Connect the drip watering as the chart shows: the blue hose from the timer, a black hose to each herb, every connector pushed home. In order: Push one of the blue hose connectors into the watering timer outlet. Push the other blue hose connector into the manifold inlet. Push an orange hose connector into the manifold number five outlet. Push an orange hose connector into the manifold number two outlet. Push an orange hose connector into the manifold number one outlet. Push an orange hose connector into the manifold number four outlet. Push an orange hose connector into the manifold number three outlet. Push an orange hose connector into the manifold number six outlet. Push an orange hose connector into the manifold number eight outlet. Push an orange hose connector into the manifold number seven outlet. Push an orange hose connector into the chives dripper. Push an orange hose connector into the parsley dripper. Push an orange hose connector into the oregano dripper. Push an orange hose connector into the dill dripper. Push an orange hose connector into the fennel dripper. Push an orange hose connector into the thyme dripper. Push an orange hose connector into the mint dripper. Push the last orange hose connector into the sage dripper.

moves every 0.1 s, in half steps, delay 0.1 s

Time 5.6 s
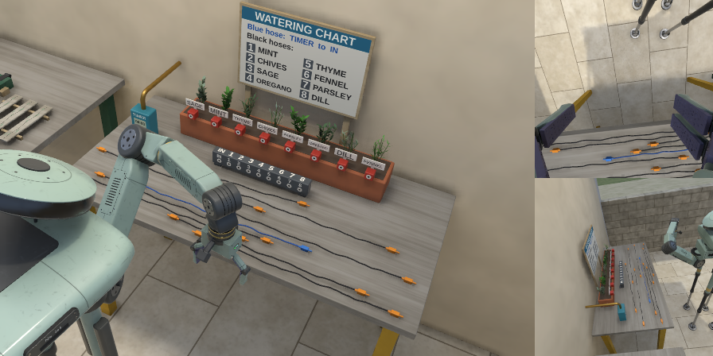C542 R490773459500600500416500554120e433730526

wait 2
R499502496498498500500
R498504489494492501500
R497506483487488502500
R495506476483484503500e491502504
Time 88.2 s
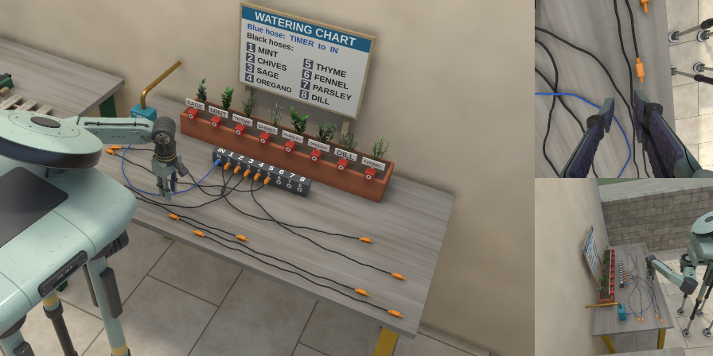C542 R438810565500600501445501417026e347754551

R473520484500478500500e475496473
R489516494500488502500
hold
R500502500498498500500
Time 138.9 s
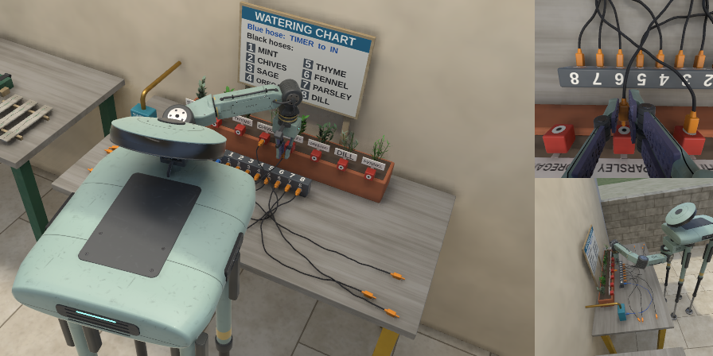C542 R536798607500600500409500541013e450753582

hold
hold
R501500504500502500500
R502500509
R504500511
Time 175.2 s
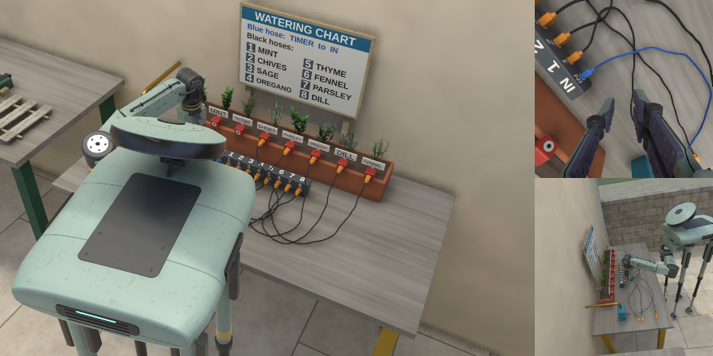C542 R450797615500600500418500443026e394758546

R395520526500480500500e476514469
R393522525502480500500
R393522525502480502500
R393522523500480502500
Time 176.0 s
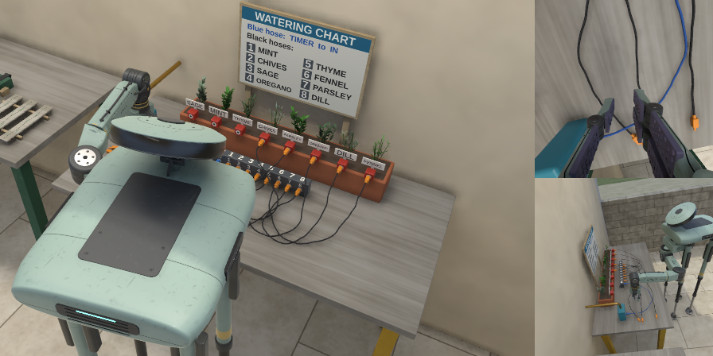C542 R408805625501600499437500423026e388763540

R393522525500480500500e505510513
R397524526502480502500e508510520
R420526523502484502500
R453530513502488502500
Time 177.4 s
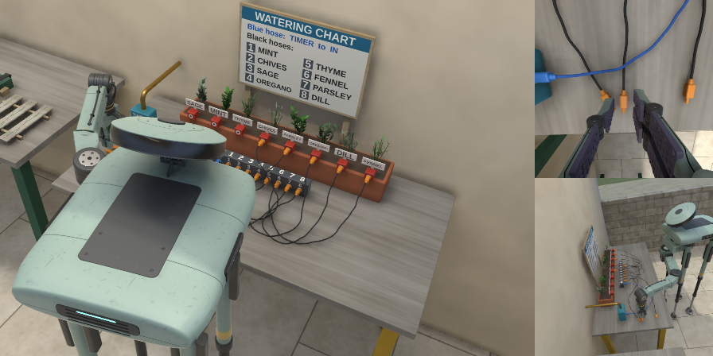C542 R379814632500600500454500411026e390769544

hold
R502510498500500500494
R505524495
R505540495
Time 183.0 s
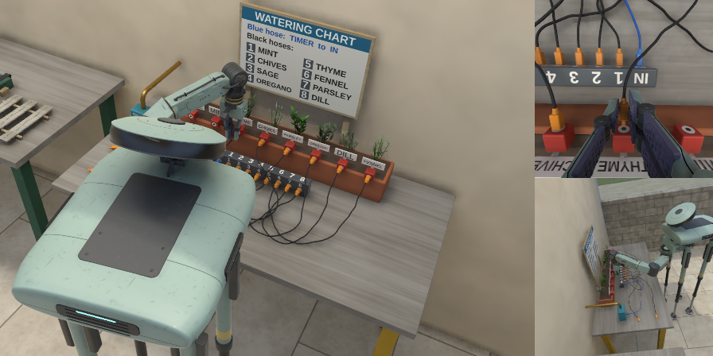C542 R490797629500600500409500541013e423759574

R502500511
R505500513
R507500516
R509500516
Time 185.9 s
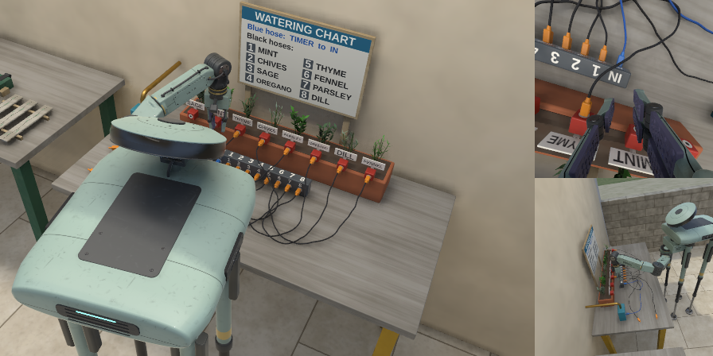C542 R475792633501600500400501508026e416756568

R423516507498460500500e465504473
R424516505498462500500
R424516505500462502500
R424516505500460502500
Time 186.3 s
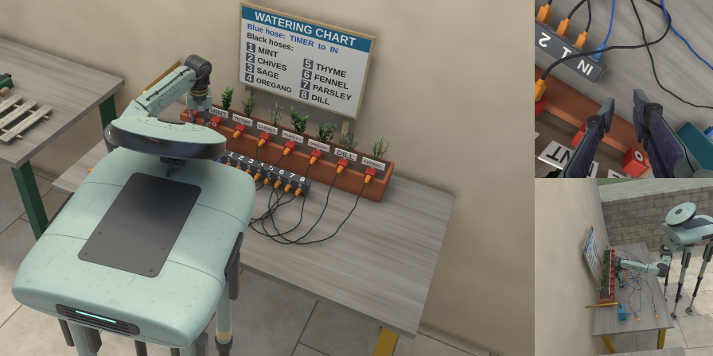C542 R457796634501600500403501476026e407757561

R425514505500460500500
R423516507500460500500e475502474
R425516507500462500500e478502477
R425514505500462502500e480502478
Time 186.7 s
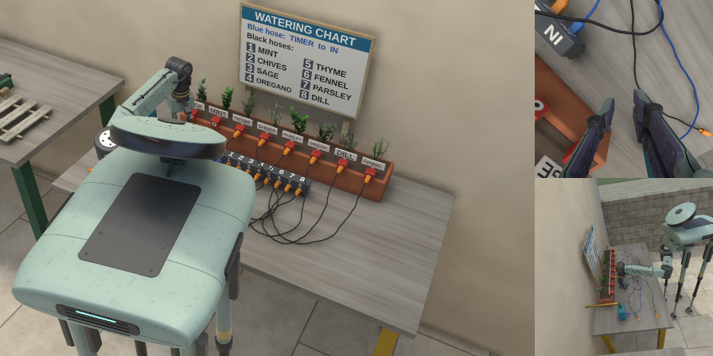C542 R443799635501600500412501452026e402759557

R422516505500462502500e480504478
R425514505500462500500e482504478
R425514505500460500500
R425516505500460500500
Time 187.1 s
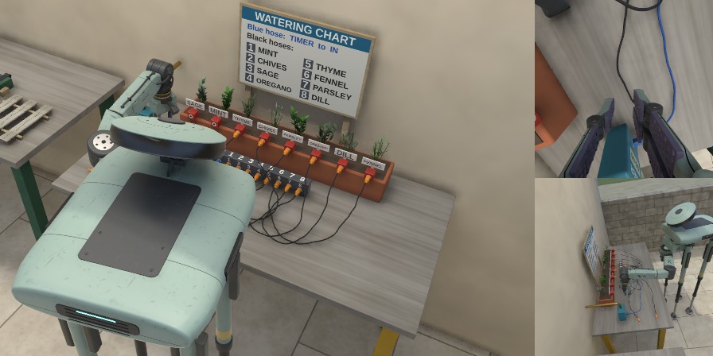C542 R427802637501600500428500430026e398759553

R424516505500462502500
R423516507502462502500
R423516507502460500500e492502490
R425516505500462500500
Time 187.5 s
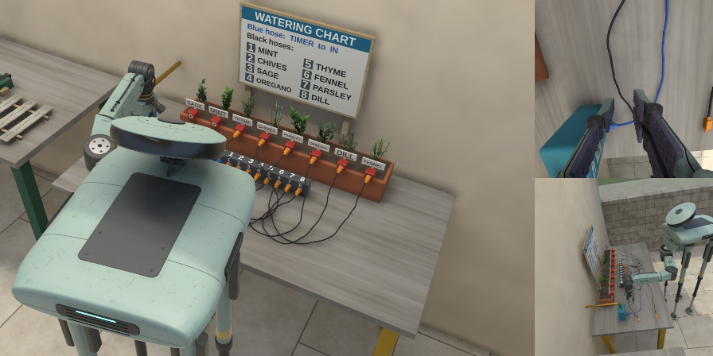C542 R411805638500600500451500413026e396762551

R424514505500462502500
R423514507500460502500
R425518505500460500500
R432522505500462500500
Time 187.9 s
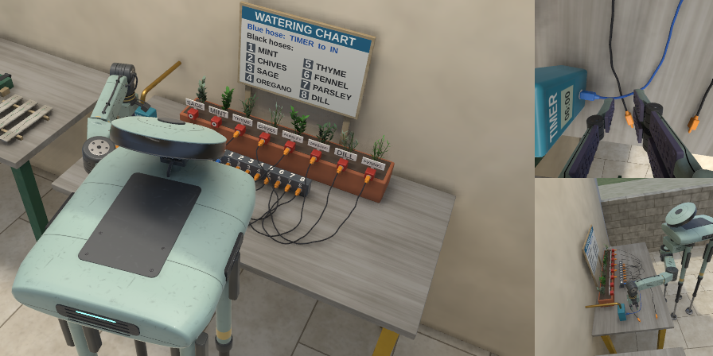C542 R393808639501600500482500402026e395764551

R444526505502468502500e500508502
R469526504502478502500
R487520502502488502500
hold
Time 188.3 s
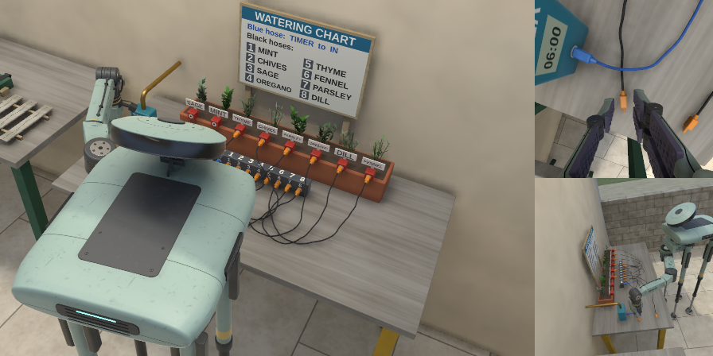C542 R383813640501600500501500400026e395765551

R500502500500500500500
hold
R500500500
R500504500500498500500
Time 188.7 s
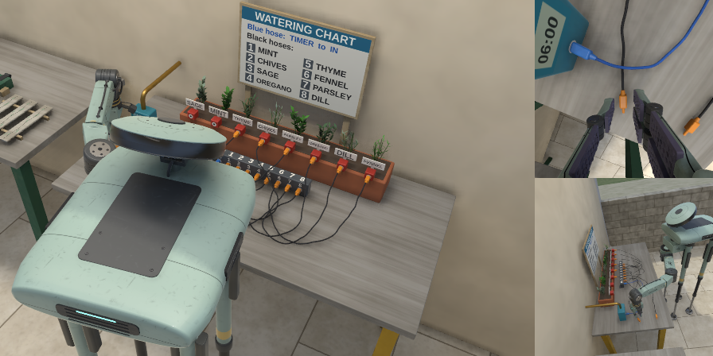C542 R383814640500600500503500400026e395766551

R500512502
R500528502500496500500
R500540502
R498542500500498500500
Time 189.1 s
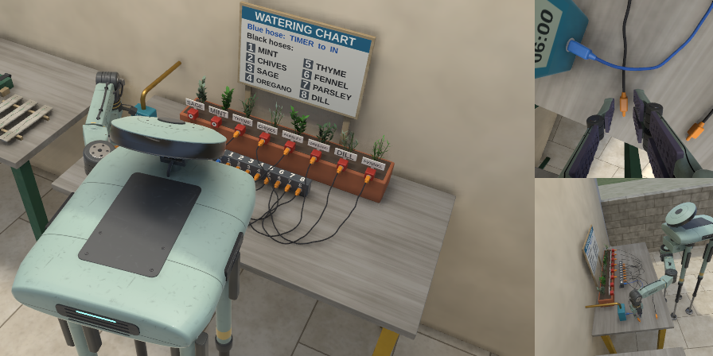C542 R383818640500600500505500400026e395768551

R498532500
R500520500
hold
hold
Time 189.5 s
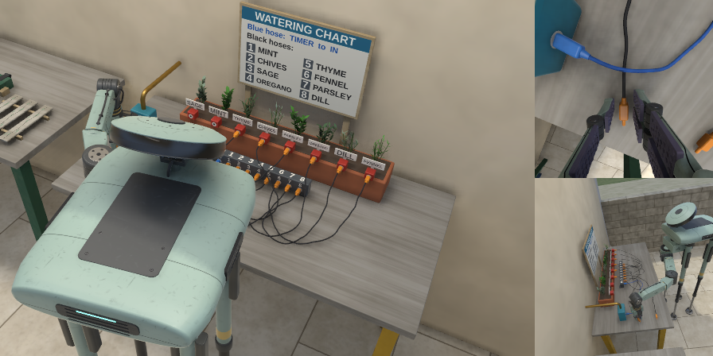C542 R383824640500600500505500400026e394771551

hold
R500500500500500500474
hold
hold
hold
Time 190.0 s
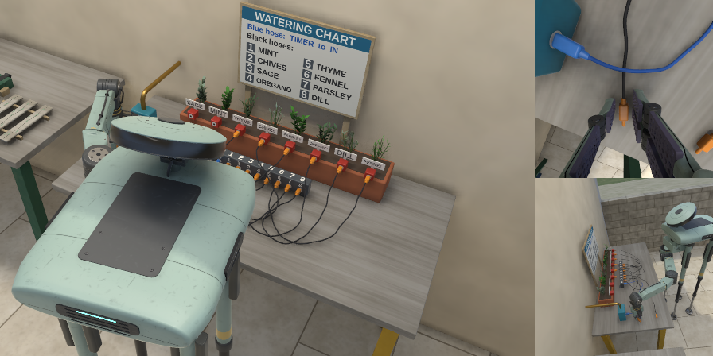C542 R383824640500600500505500400020e394771551

hold
hold
hold
hold
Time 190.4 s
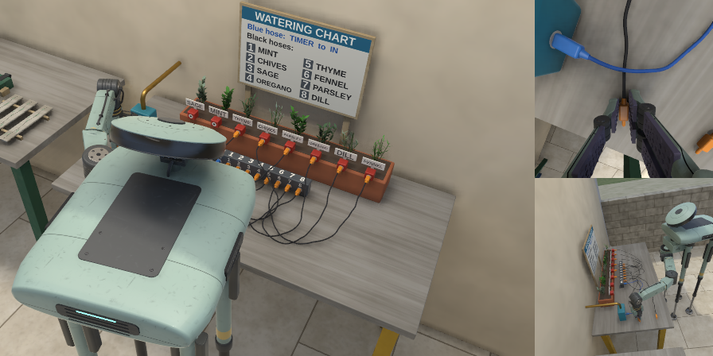C542 R383824640500600500505500400013e394771551

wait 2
R500486500500502500500
R500470500500508500500
R500448500500520500500e509468504
R500434500500530500500
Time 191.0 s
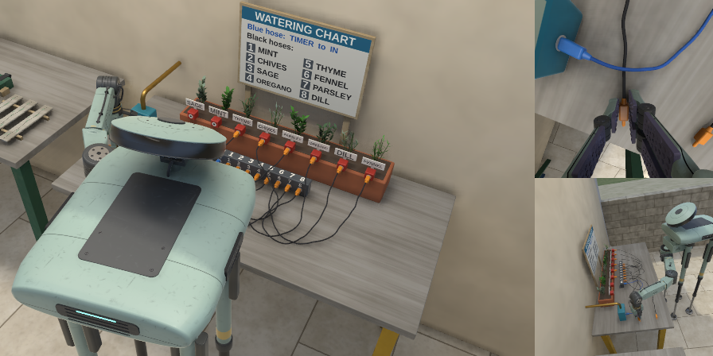C542 R383820640500600500501500400013e394770551

R500426500500536500500
R502426500500538500500
R504422501500540502500
R513426498500540502500
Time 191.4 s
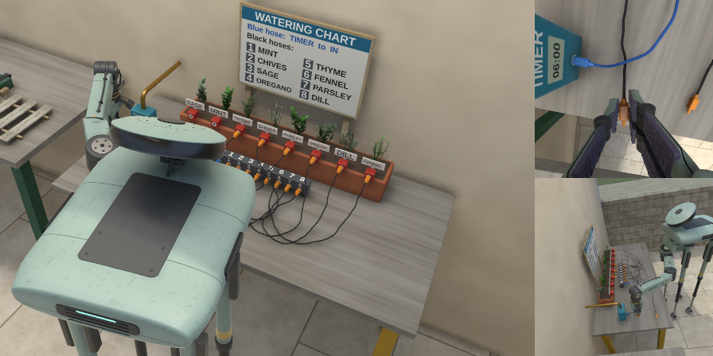C542 R383805640500600500475500403013e397763552

R534444495500540500500e509468498
R557464491498540500500e502474490
R567482489498538500500
R574494488498538500500
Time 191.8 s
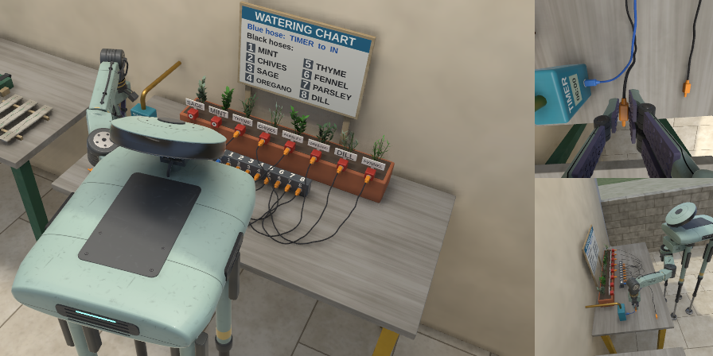C542 R392794639499600500448500415013e399757552

R574498488500538498500
R578500489500540498500
R576498489498538498500e499496494
R576500489498538500500
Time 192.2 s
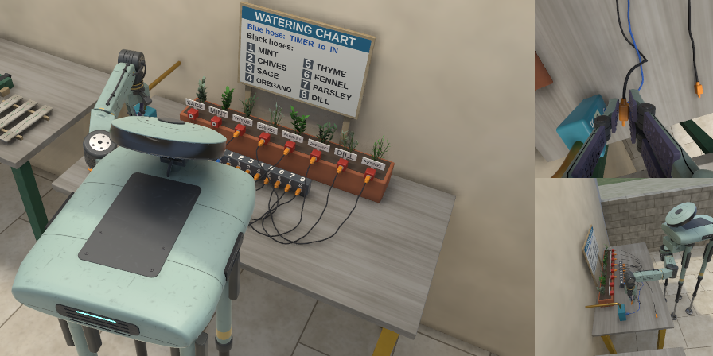C542 R409794636500600500424500435013e397756550

R576498487500540500500
R574498488500538498500
R576498489498538498500e508498510
R578498489498540500500e512496513
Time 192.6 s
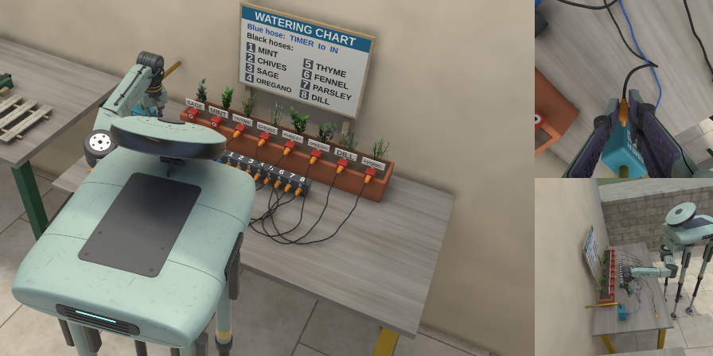C542 R425793634500600500409500459013e398756551

R576498489500540500500e512496513
R576498489500538498500
R576498489500538498500
R576498487498538500500
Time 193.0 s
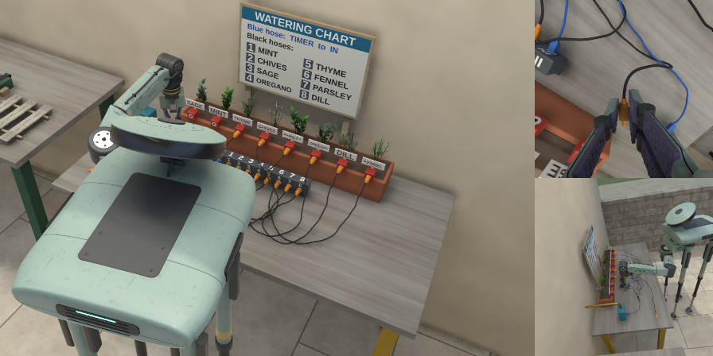C542 R439793632500600501401500483013e400756553

R578498487498540500500e520500522
R575500491500540500500e522498523
R576502499500540500500e527500528
R569506512500538500500e534506535
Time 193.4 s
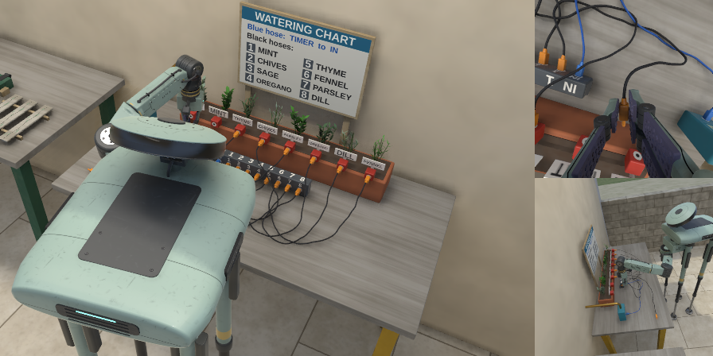C542 R455793629499600500401499512013e404756558

R559516530500538498500e540512543
R542522545500534498500e541516541
R526520544500524500500
R514514531502514500500
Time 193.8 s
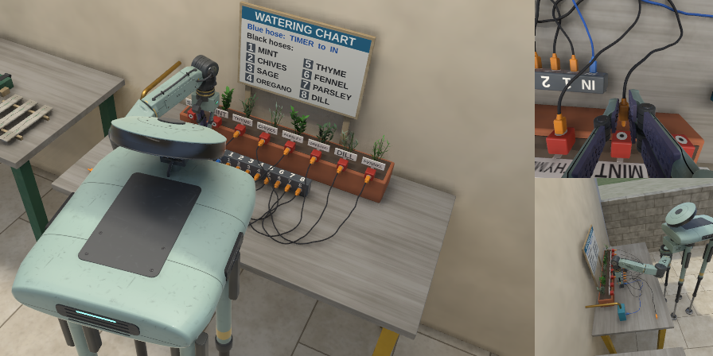C542 R466796636500600500407500538013e412758566

R507506516
R501502504
R500500502500500500500
hold
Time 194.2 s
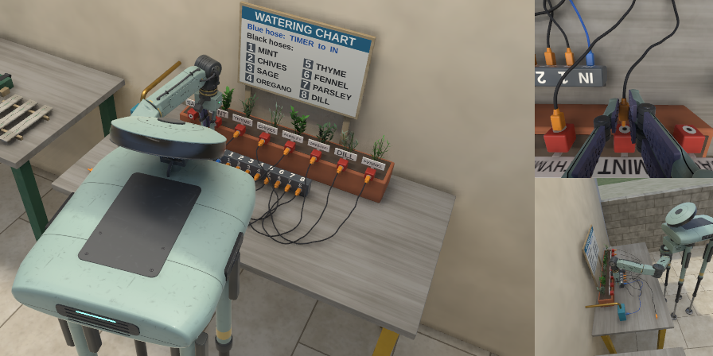C542 R468797639500600500409500542013e415759569

R500500500
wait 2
R498500500
R498500498
hold
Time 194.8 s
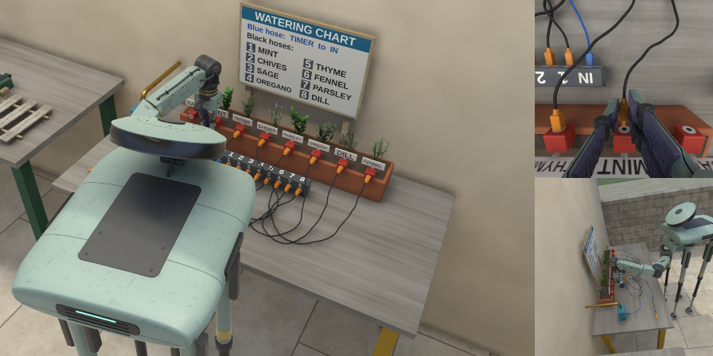C542 R468797639500600500409500542013e415759569

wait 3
R500500502
R499500504
R500502508
R504502511
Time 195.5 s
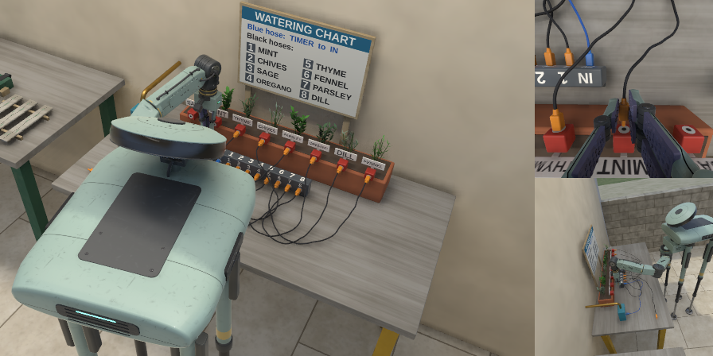C542 R468797639500600500409500542013e416759569

R505500513
R507500514
R507500516
R509500518
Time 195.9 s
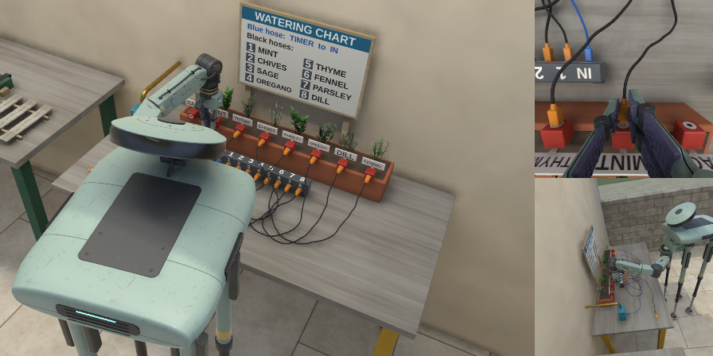C542 R468797642500600500409500542013e418760571

R509500518
R509500518
hold
R501502504
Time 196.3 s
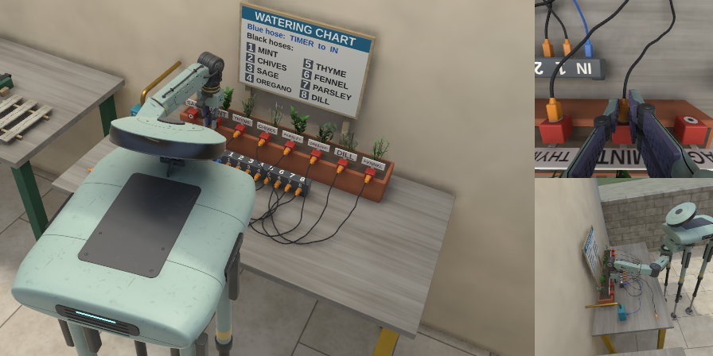C542 R469797644499600498409500542013e421760573

R500502498
R498502498
hold
hold
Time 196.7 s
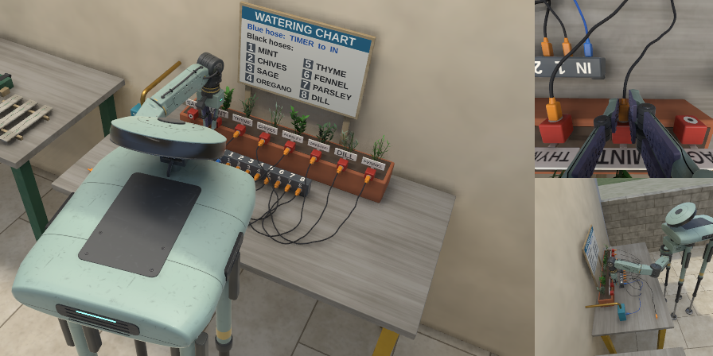C542 R469797643500600500409500541013e419760572

R500500500498500500515
R500500500498500500513
hold
hold
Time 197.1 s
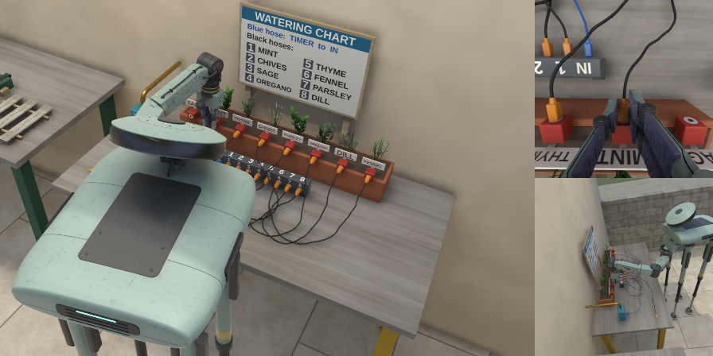C542 R469797643500600499409500541017e419760572

hold
hold
R500492498e501486496
R499478496e501482494
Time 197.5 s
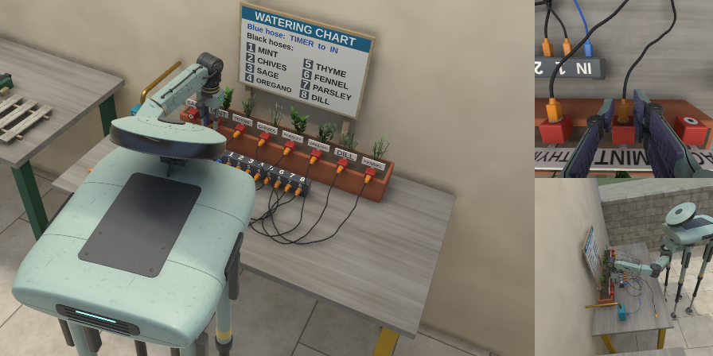C542 R469797643500600499409500542026e420759572

R486466489502492500500
R465462483500480500500
R442474474500470500500
R425498469500464500500
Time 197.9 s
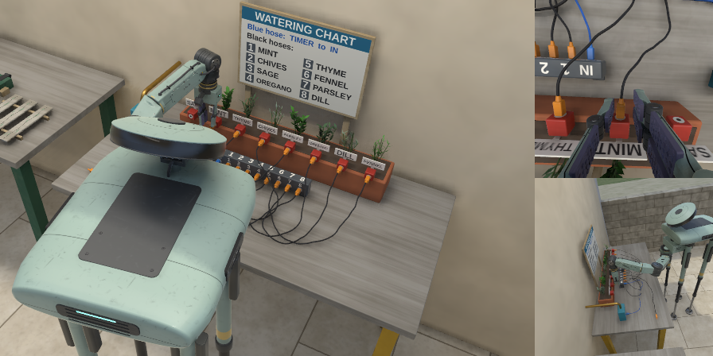C542 R464791641500600500406500533026e415756567

R415514467500462500500e438502451
R413520468498462500500e441504447
R413520466498462500500e445508448
R413520466498464500500e448508445
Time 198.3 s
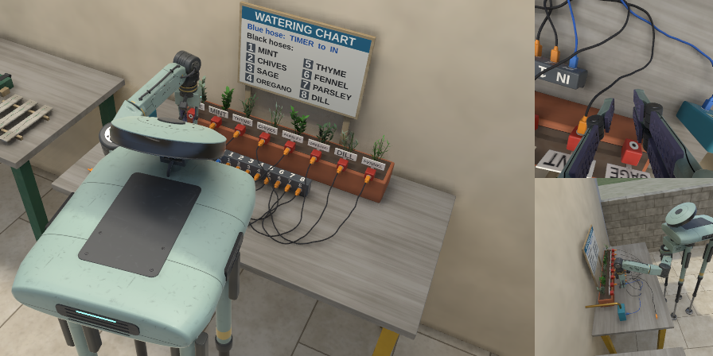C542 R449793634500600500400500509026e405756559

R413518468500464500500
R411520466500462500500
R411520466500462500500
R413520468498462500500e466508448
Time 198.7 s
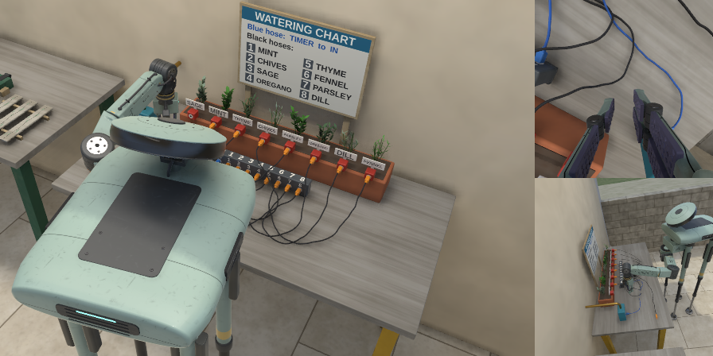C542 R430797627500600500402501482026e394759547

R413520468498462502500e470504447
R413518466500462502500e471506449
R411518466500464500500e472508445
R411520466500462500500
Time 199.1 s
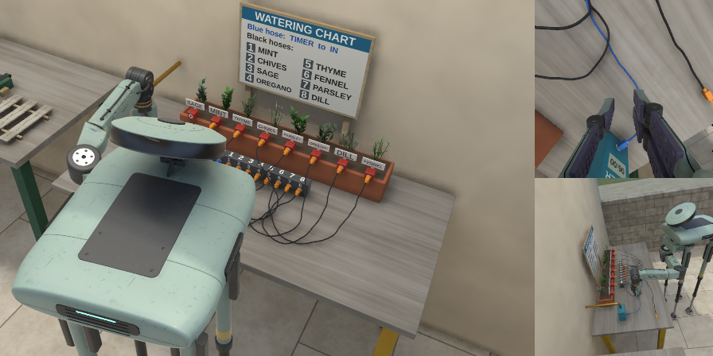C542 R412801621500600500410500456026e387761536

R411522466498462500500
R415520467500464500500
R411520466500462500500e484506458
R411518466500462502500e487502461
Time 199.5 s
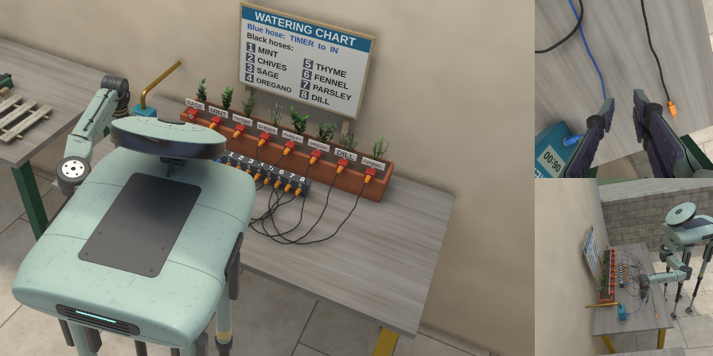C542 R394805613501600500426501433026e382764526

R415520469500464502500e489506463
R418524469500464500500e490510469
R434528474500468500500
R460530484500478500500
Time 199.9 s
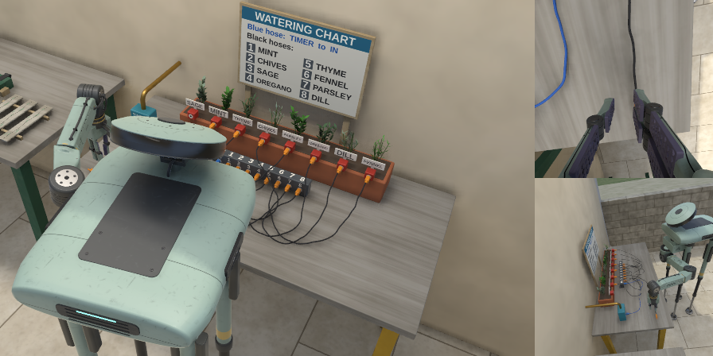C542 R376810607501600500446500416026e380765518

R485522495500488502500
R496510499
hold
R500500500500500500500
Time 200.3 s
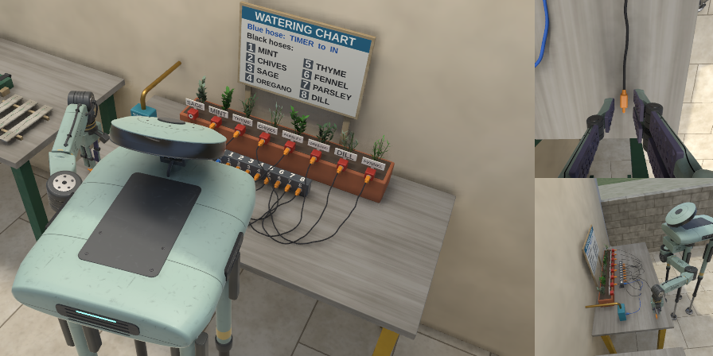C542 R370814605500600500456500410026e379767516

hold
R500504500
R500514500
R500528500
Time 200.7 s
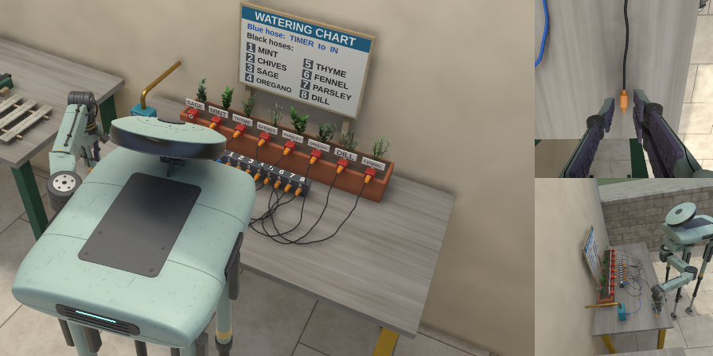C542 R370815605500600500456500410026e379768516

R500542500500502500500
R500542500
R500532500
R500518500
